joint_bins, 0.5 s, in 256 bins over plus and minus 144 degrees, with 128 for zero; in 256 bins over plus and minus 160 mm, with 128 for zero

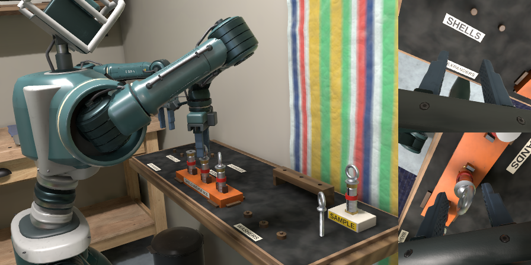R joints 119 18 -115 111 -67 68 128, 372 -31 133, 0 0 -100, 72 70 0, 45. L joints 105 67 -100 115 -83 91 -118, 405 297 144, 1 0 -100, 25 -97 1, 42. Torso joints 382. Base. Camera -151 -1025 484, 44 86 -25, 88 -48 -8

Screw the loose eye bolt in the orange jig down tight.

122 130 134 128 124 133 73 104 128 128 128 128 128 128 128 98 128 128 128 128
